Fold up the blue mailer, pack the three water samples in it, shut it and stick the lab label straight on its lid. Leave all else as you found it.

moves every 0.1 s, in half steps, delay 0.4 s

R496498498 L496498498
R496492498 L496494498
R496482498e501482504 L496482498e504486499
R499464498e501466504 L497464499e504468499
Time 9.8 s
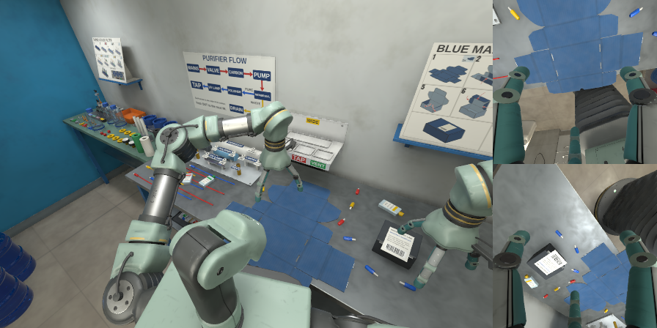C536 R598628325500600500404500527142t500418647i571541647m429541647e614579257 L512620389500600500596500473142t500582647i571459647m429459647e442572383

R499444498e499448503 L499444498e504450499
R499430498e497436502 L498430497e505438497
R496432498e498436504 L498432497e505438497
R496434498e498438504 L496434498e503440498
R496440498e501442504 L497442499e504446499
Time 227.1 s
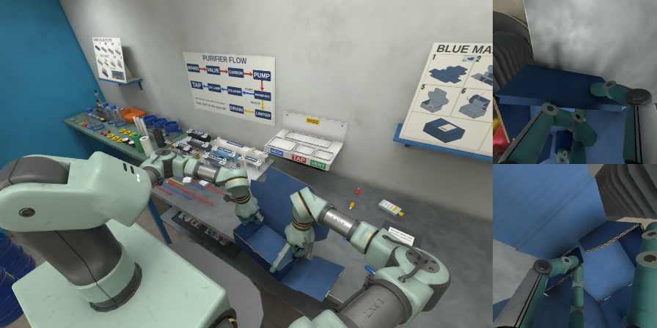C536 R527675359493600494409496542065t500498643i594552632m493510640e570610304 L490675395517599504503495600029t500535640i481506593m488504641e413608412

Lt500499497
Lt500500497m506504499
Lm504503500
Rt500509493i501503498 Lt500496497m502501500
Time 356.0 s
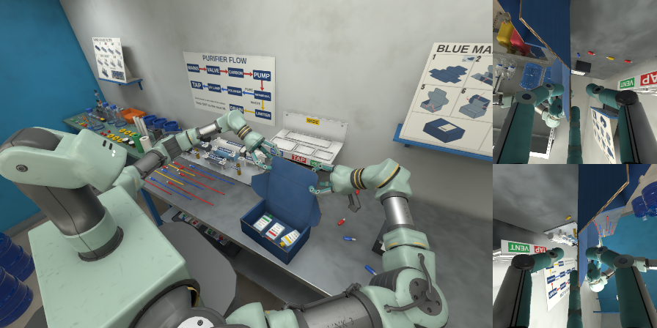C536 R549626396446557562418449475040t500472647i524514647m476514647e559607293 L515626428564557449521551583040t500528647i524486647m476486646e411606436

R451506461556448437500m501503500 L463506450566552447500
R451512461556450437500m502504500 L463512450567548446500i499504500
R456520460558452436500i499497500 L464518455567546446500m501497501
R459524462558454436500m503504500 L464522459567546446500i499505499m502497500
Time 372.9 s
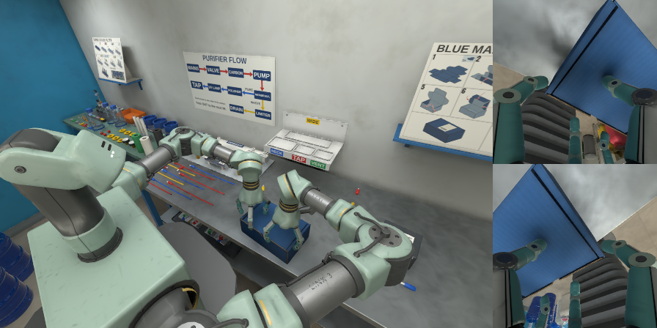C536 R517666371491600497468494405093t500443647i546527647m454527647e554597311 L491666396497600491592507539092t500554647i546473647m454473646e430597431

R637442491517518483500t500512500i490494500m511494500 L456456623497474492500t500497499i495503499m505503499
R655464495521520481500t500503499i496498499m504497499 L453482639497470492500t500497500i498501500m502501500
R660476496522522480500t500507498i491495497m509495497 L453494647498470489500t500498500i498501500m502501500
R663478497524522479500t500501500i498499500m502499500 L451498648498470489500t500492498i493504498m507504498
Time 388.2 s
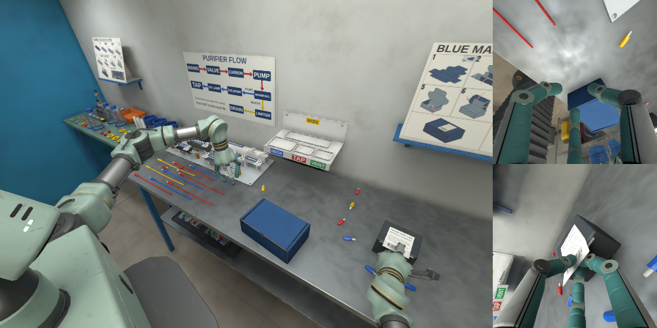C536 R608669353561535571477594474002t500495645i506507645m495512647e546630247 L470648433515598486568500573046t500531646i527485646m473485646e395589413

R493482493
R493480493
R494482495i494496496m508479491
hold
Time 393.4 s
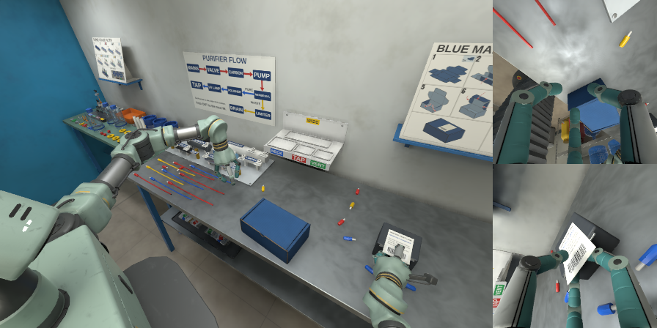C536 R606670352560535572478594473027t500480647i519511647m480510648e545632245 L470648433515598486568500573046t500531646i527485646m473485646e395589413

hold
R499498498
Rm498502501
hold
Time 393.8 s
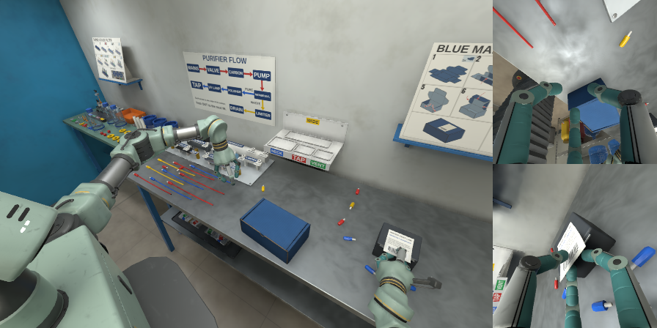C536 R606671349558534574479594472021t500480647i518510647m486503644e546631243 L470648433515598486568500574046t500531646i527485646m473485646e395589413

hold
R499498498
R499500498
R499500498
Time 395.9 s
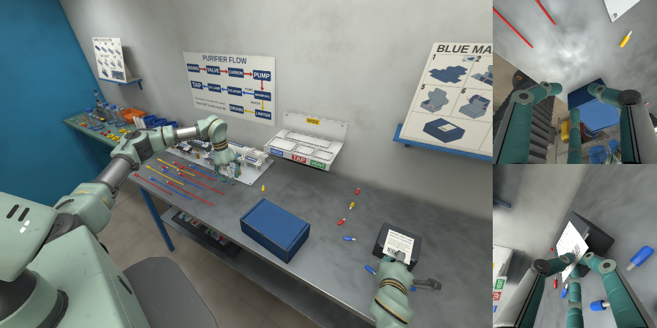C536 R606672349557535575479594472003t500490648i508505648m492505648e545632243 L470648433515598486568500573046t500531646i527485646m473485646e395589413

hold
hold
R498496497
R499492498
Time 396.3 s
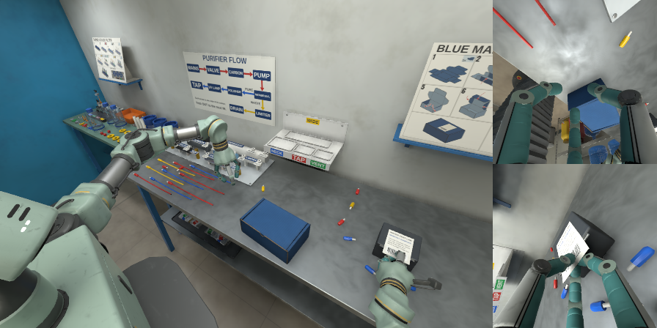C536 R606672349557534574479594472000t500492647i506505646m493505646e545632243 L470648433515598486568500573046t500531646i527485646m473485646e395589413

R499486498
R499482498
R499480498
R500480500
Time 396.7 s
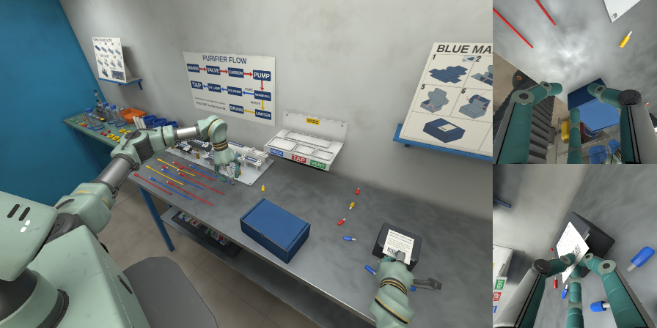C536 R606672349557534574479594472000t500493647i506505646m493505646e545632243 L470648433515598486568500573046t500531646i527485646m473485646e395589413

R500480500
R501480502
R501482502
R502482503
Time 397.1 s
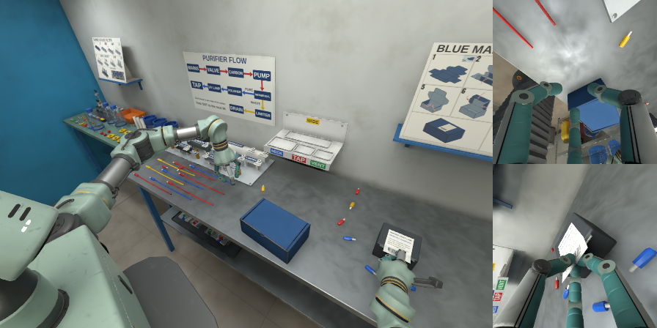C536 R606670349557535574479594472000t500493647i505505646m493505646e546630243 L470648433515598486568500573046t500531646i527485646m473485646e395589413

R503482505
R502484503
hold
hold
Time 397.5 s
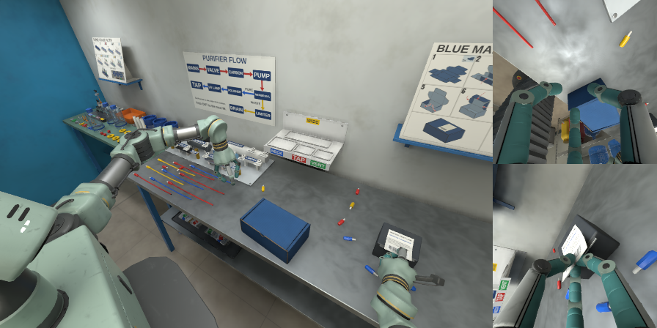C536 R607668350557535574479594472000t500493647i505505646m493505646e547628243 L470648433515598486568500573046t500531646i527485646m473485646e395589413

hold
R499496498
hold
hold
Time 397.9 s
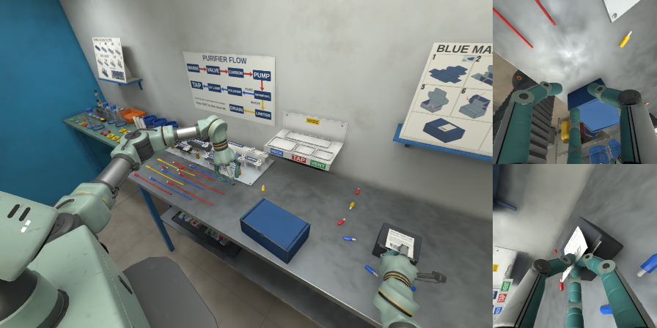C536 R607665351557535574479594472000t500493647i505505646m493505646e548627243 L470648433515598486568500573046t500531646i527485646m473485646e395589413

R500492500
R501484502
R503478505
R505472507
R507464510
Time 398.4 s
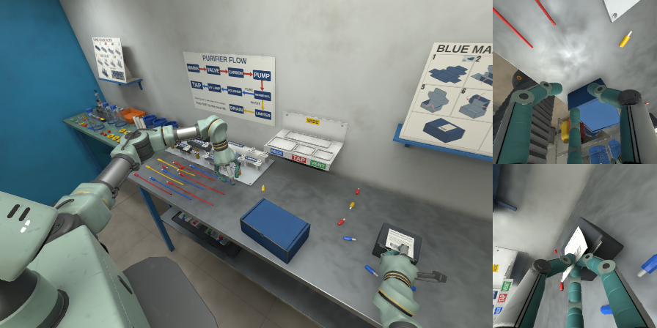C536 R607665351557535574479594472000t500493647i505505646m493505646e548627243 L470648433515598486568500573046t500531646i527485646m473485646e395589413

R511452516
R514438520
R515432521
R512428518
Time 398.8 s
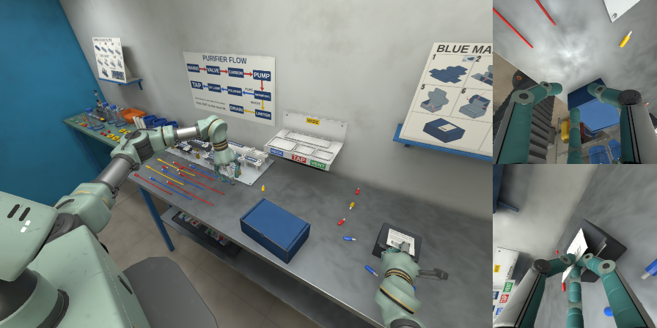C536 R608663352557534574479594472000t500493647i505505646m493505646e548625244 L470648433515598486568500573046t500531646i527485646m473485646e395589413

R508426512
R478438510 L504496492
R435458511500502500500 L516496484
R395480514 L526496475502500499500
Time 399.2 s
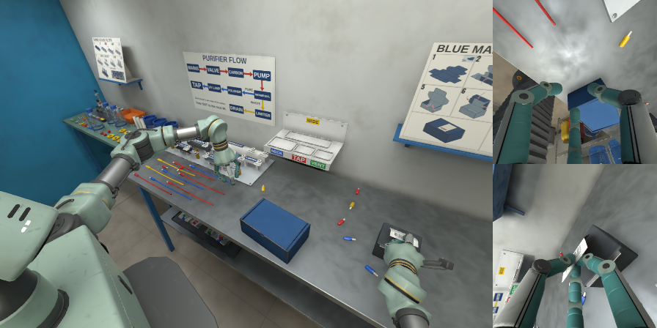C536 R610655355557534575479594473000t500493647i505505646m493505646e550619246 L470648433515598486568500573046t500531646i527485646m473485646e395589413

R375492516500504500500 L531496471
R366496517 L533496470503498501500
R362498518 L534496472503498501500
R360498519502504499500 L534498472
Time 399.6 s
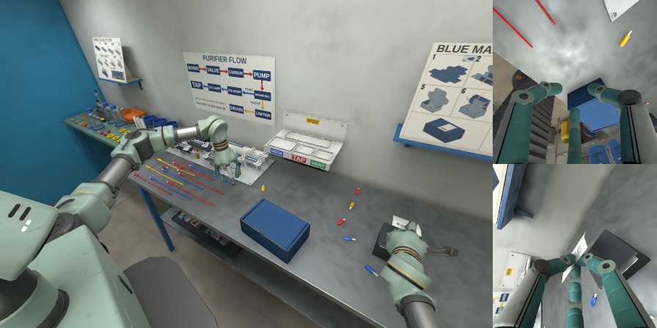C536 R608646357557535574479594472000t500493647i505505646m493505646e552612247 L471648433515598486568500573046t500531646i527485646m473485646e396589413

R360498519 L534496469503500498500
R360498519 L534496469
R362498518500504500500 L534496469503500498500
R362498518 L534496469
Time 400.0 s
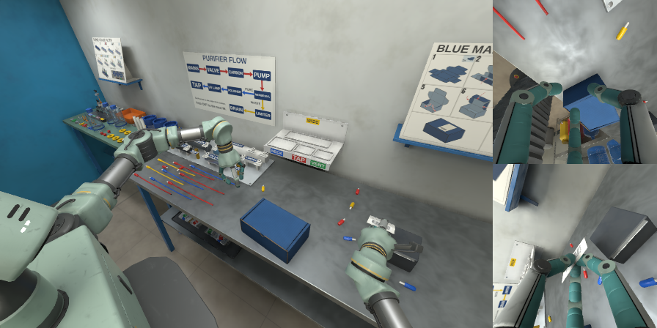C536 R589645360558535573479594472000t500493647i505505646m493505646e551617246 L476648429515598487567499574046t500531646i527485646m473485646e399589413

R362498518500504500500 L534496469503498501500
R362498518500504500500 L534496469
R362498518500504500500 L534496469503498501500
R362498518500504500500 L534496472
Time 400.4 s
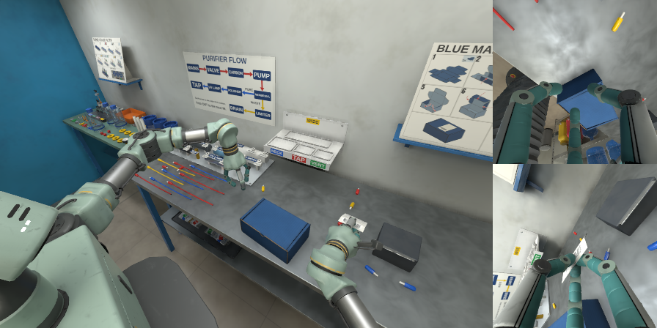C536 R567645363560534572479594473000t500493647i505505646m493505646e548624251 L481648424516598488567498574046t500531646i527485646m473485646e403589412

R362498518502504499500 L534496472503500498500
R363502527 L534496472
R367510536500504500500 L534496469
R377518551 L534496469503500501500
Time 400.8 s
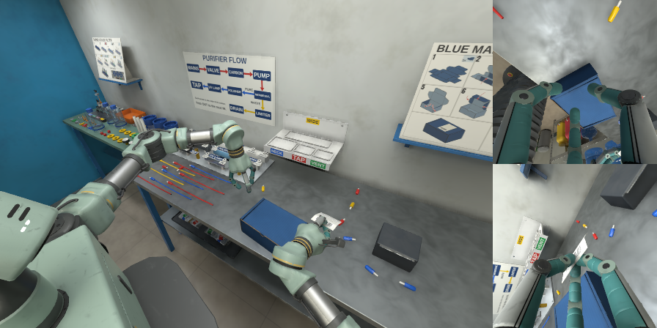C536 R549646366561535571478594473000t500493647i505505646m493505646e542633262 L486648421516598489567497574046t500531646i527485646m473485646e408589412

R387526566500504500500 L534496469503498501500
R413524560 L528496473
R445516540 L517496483
L509496489502500499500
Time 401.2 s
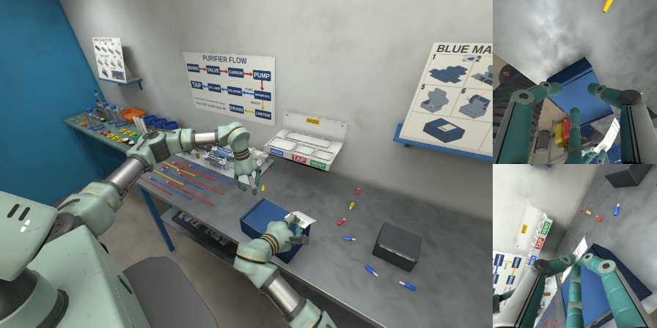C536 R525646370562534570477594474000t500493647i505505646m493505646e530643276 L492648416516598491567496574046t500531646i527485646m473485646e412589411

hold
hold
hold
R499500498 L499500498
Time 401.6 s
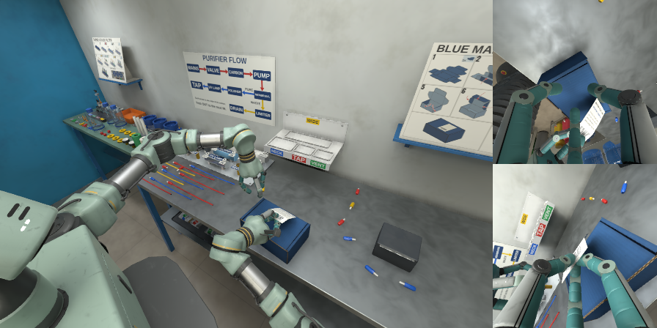C536 R510650380564535569477594474000t500493647i505505646m493505646e517649288 L497648412516598492566495575046t500531646i527485646m473485646e417589409

R499512498 L499506498
R501526497 L499514498
R498540494 L498520497
R496544491 L498524497
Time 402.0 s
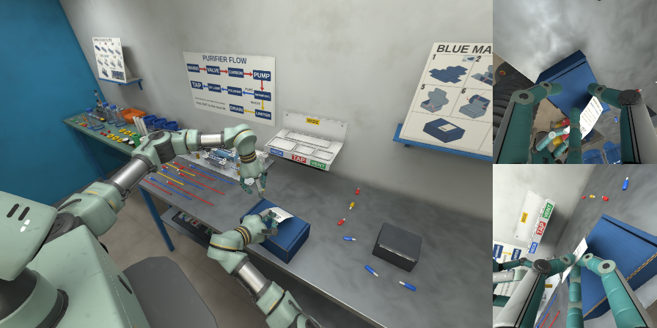C536 R509651380564534569477594474000t500493647i505505646m493505646e516649289 L498648412517598492566495575046t500531646i527485646m473485646e417589409

R491544487 L499526496
R489544484 L499526496
R489544484 L499524496
R488542486 L499524496
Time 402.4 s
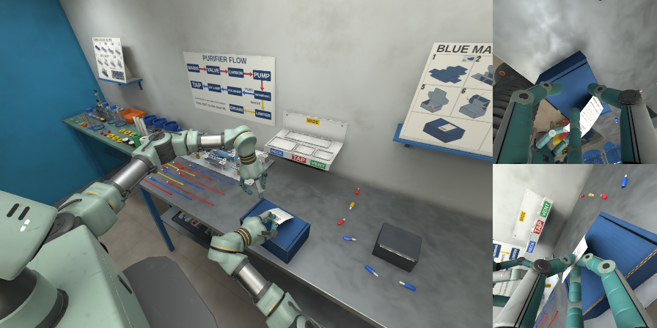C536 R509654380563535569477594474000t500493647i505505646m493505646e516650288 L497649412517598492566495575046t500531646i527485646m473485646e417590409

R492530488 L501516497
hold
hold
L498498497
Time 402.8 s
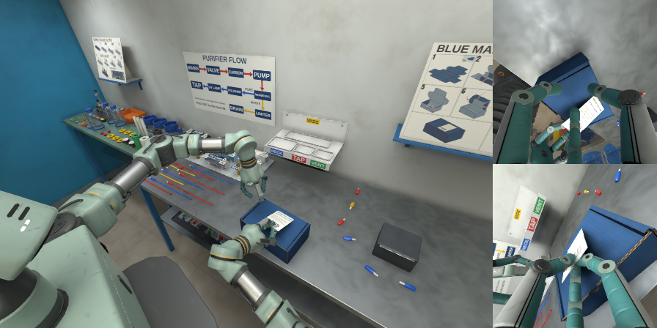C536 R508661379563534569477594474000t500493647i505505646m493505646e515653286 L497653412517598492566495575046t500531646i527485646m473485646e417592409

L498498497
hold
hold
hold
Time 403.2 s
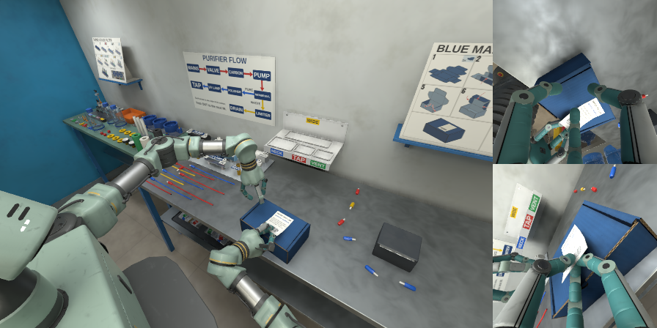C536 R507666378563534569477594474000t500493647i505505646m493505646e514654284 L498656412517598492566495575046t500531646i527485646m473485646e417594409

hold
R501498497
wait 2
L522498472505500504500
R503496498 L547500448509500506500
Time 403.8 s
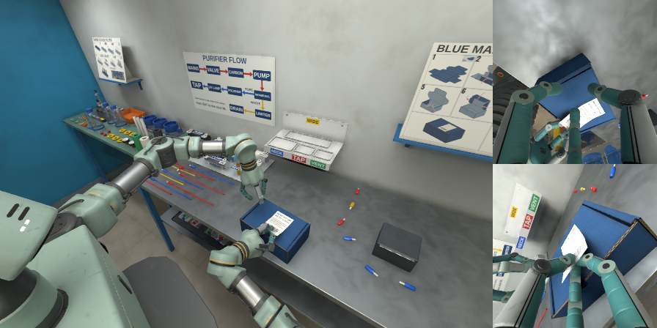C536 R507666378563534569477594474000t500493647i505505646m493505646e514655284 L497657412517598492566495575046t500531646i527485646m473485646e417594409

R504496499 L568502426514500510500
L576502416515500511500
L577502415515498511500
R503498501 L573506416515498511500
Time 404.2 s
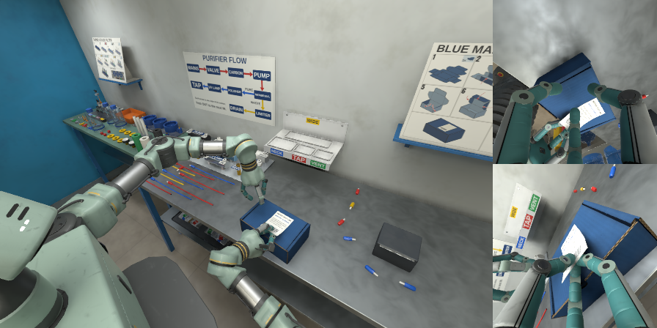C536 R506666378563534569477594474000t500493647i505505646m493505646e514655284 L498657411516598493566495575046t500531646i527485646m473485646e418594409

L564520427513498508500
R501498502 L549538437510500508500
L530544460
L515542475504500502500
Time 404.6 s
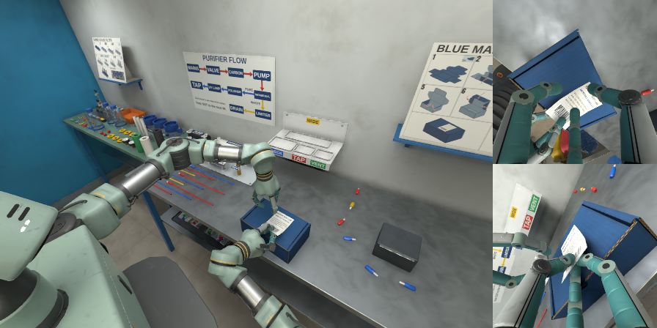C536 R507666378563534569477594474000t500493647i505505646m493505646e515654284 L510658399510599501566493575046t500531646i527485646m473485646e432592403

L505536489
L499530496
L498522497
hold
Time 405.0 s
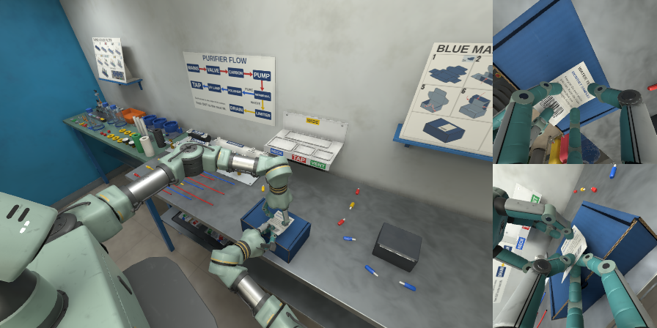C536 R508666378563534569477594474000t500493647i505505646m493505646e515654284 L518663390506600506566492574046t500531646i527485646m473485646e444594396

Li500500501m500500501
hold
Lm499499502
hold
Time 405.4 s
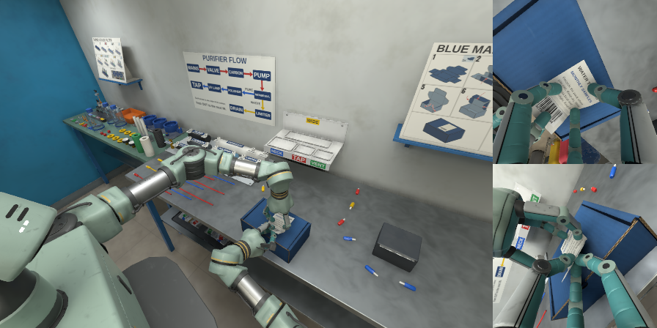C536 R508666378563535569477594474000t500493647i506505647m494506646e515654285 L518666389506600506566491574046t500531646i527484646m473485645e445596395

R499494498t500508496i492494495m507494495 Li499500501
R498490497t500503499i497498499m503498499 Lm498499502
R498484497t500499500i501500500m499500500 Lm498498503
Rt500498500i502501500m498501500
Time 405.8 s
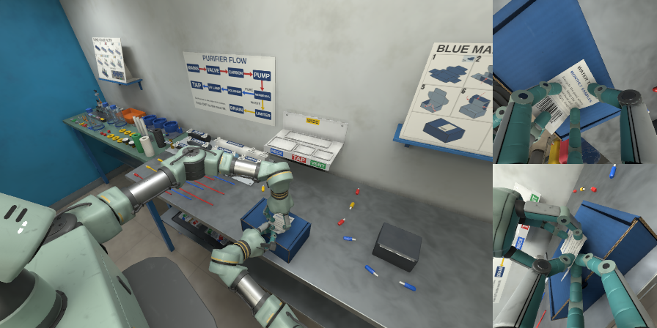C536 R508666378563535569477594474000t500492647i506505647m494506646e515654285 L518667389506600506566492574046t500531646i527484646m474485645e445597395

Rt500496499i503500499m497501499
Rt500496499i503500498m496501499 Li499501501
Rt500490499i509502498m490503499
Rt500492500i510501499m489502500
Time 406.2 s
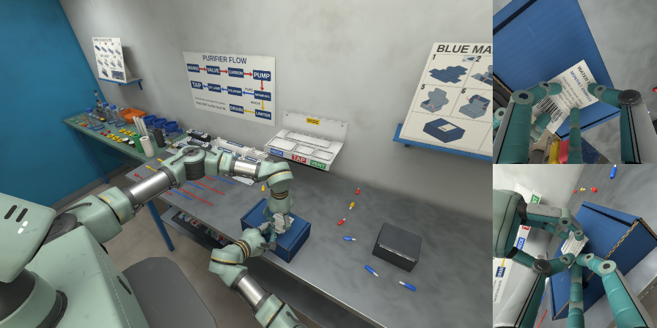C536 R508665378563535569477594474004t500491648i507507648m493508647e515654285 L518667389506600506566492574046t500531646i527484646m474485646e445597395

Ri511501499m489501500 Lm497498501
R495498493i508500500
R486498483i501500501m499499501
R472498470i498500501m502499501e489516491
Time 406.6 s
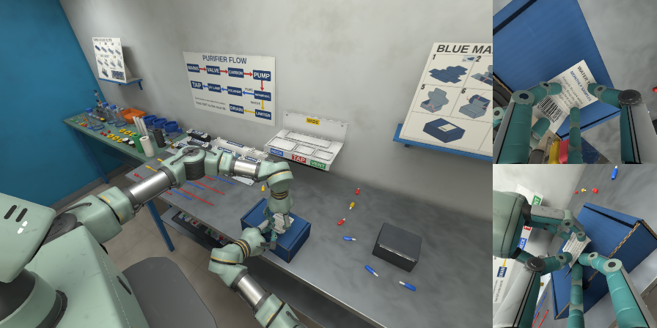C536 R508664378564534569477594474015t500484646i511510646m489511646e515654285 L518666389506600506566492574046t500531646i527484647m474485647e445596395

R462498458e481526484 Lm497497501
R465496449m502499500e482528478
R497486432i499499500e510518454
R541474416e548500428
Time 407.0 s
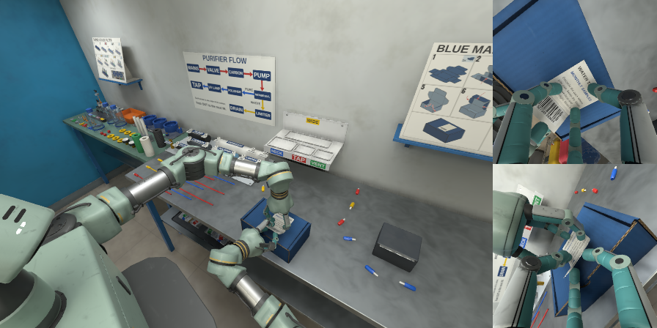C536 R506664377563534569477594474026t500481647i520510646m481511647e515654284 L518666389506600506566492575046t500531646i527484647m473485647e445597395

R583464409e581478410
R607462412500498500500i499500500
R624462422
R632464434
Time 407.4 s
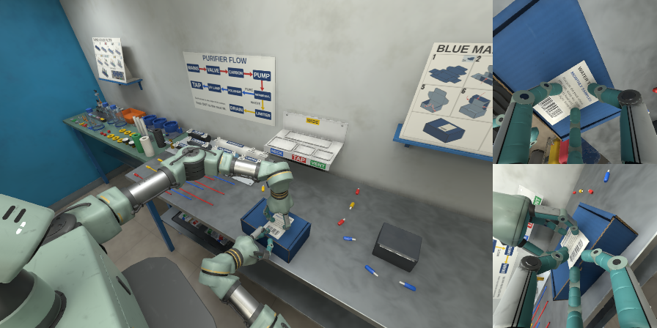C536 R503663369563534569477594474023t500481647i517510647m483510647e513658281 L518666390506600506566492575046t500531646i526484646m473485647e446597394

R636464440 Li501501501m498497502
R631466446
R596474460
Lm498496502
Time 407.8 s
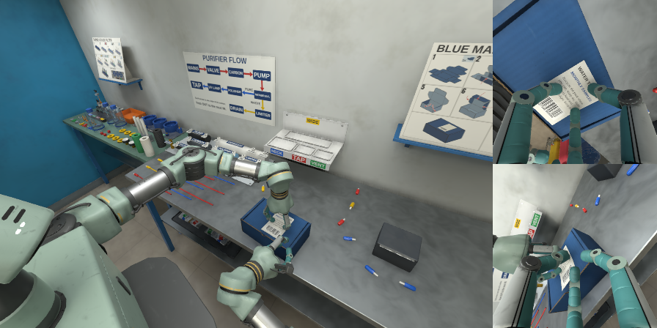C536 R519658356563534570477594474023t500481647i516509647m483510647e526654266 L518666390506600506566492575046t500531646i526484646m473485646e446596394

hold
hold
R500498500 Lm496496501
hold
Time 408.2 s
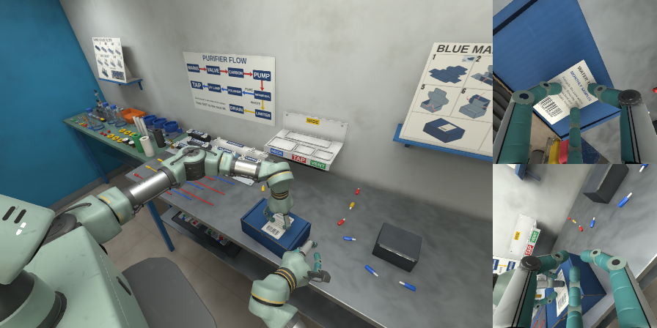C536 R537654348563534570477594474023t500481647i516509647m483510647e540641251 L518666389505600506566492575046t500531646i527484647m474485647e446596394

hold
hold
R498500501 Li500502501
R497500502 Lm496496502
hold
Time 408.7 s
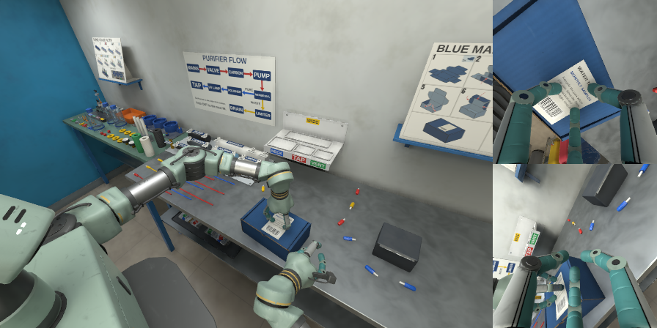C536 R539653347563534570477594474023t500481647i516509647m483510647e541639248 L518666389506600506566492575046t500531646i527484646m474485646e446596394

R497500502
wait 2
L486512487
L476514475
L466514465m496495502
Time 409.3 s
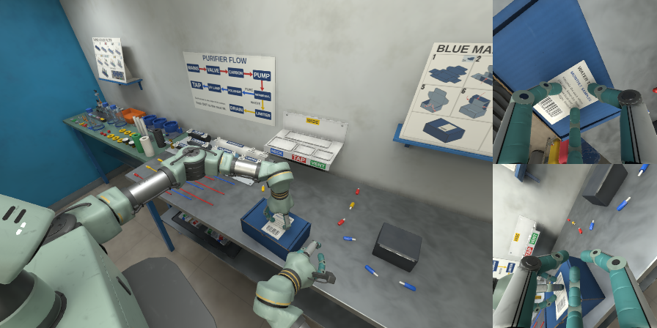C536 R539654348563534570477594474023t500481647i516509647m483510647e541639249 L518666389505600506566492575046t500531646i527484647m473485646e446596394

L459514458i500497501
L457514455m496492502
L459512458i502494502
L483512485i503493502m495491502
